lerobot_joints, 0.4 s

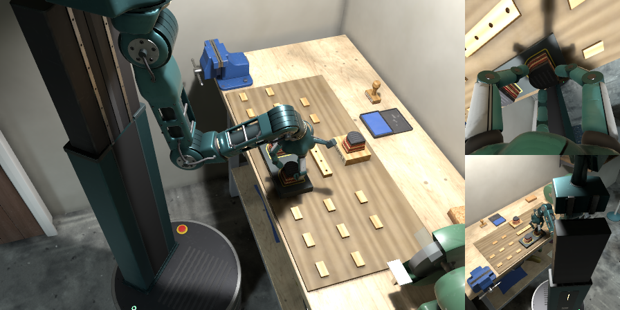R joints -20 3 121 30 -95 140, 375 165 932, 0 0 -100, -34 -94 0, 52, tips 0 -35 151, 29 17 151, -30 17 152. Torso joints 750. Base. Camera 550 -613 1870, -28 60 -75, 91 41 -1
{"j1.pos": -19.9, "j2.pos": 2.8, "j3.pos": 121.3, "j4.pos": 29.9, "j5.pos": -95.0, "j6.pos": 140.3, "grip.pos": 35, "thumb_x.pos": 0.0, "thumb_y.pos": -34.5, "thumb_z.pos": 151.3, "index_x.pos": 28.6, "index_y.pos": 16.5, "index_z.pos": 151.2, "middle_x.pos": -30.2, "middle_y.pos": 17.4, "middle_z.pos": 152.0, "t1.pos": 749.9, "forward.pos": 0.0, "left.pos": 0.0, "turn_left.pos": 0.0}

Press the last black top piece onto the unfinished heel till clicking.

{"j1.pos": -19.7, "j2.pos": 5.9, "j3.pos": 124.2, "j4.pos": 30.4, "j5.pos": -100.3, "j6.pos": 143.2, "grip.pos": 38, "thumb_x.pos": 0.0, "thumb_y.pos": -36.5, "thumb_z.pos": 152.3, "index_x.pos": 31.6, "index_y.pos": 18.5, "index_z.pos": 152.2, "middle_x.pos": -31.1, "middle_y.pos": 18.2, "middle_z.pos": 152.2, "t1.pos": 749.9, "forward.pos": -0.1, "left.pos": 0.0, "turn_left.pos": 0.0}
